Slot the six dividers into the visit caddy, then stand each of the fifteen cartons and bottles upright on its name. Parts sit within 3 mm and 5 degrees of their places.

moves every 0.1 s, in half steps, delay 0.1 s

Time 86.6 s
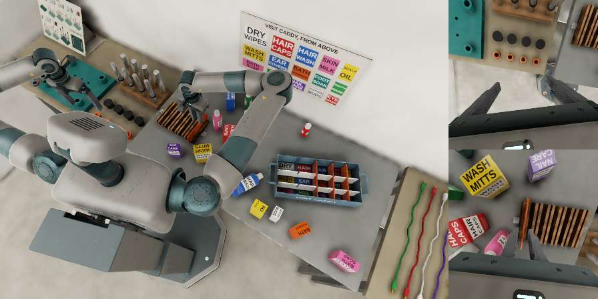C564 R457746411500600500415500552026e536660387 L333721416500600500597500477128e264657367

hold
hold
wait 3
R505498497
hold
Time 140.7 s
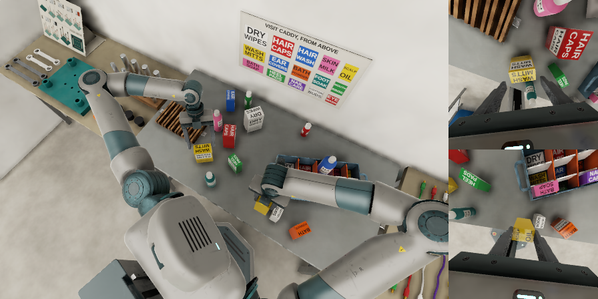C564 R531721308500600500589500454054e602627266 L465735371504594466599500512094e378666395

R602442538502446500500
R613460543500438500500
R617472544502434500500e537538452
R619476544500434498500
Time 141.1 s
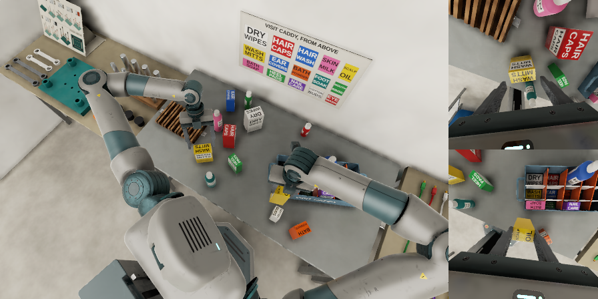C564 R549711315499600500599500484054e610632256 L466735371504594466599500512094e378666395

R619476544502434499500
R619476544500434498500
R619476544502434499500
R618478546500434498500
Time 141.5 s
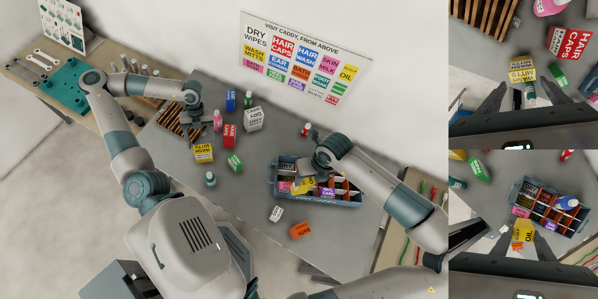C564 R569706324500600500597501524054e614638251 L466735371504594466599500512094e378666395

R620478547502434499500e508522502
R618476546500434498500
R618480546502434499500
R618484546500432498500
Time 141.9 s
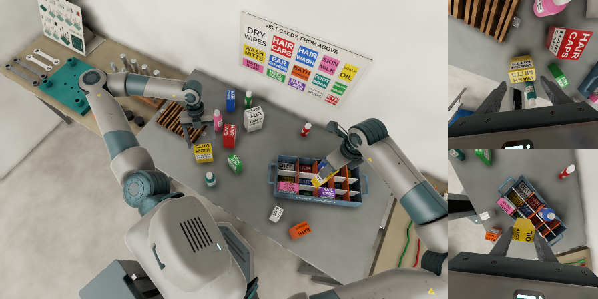C564 R590703332499600499580501560054e615642251 L466735371504594466599500512094e378666395

R620500547500434498500
R616518546500434498500
R613538545502438499500
R605556543503440497500
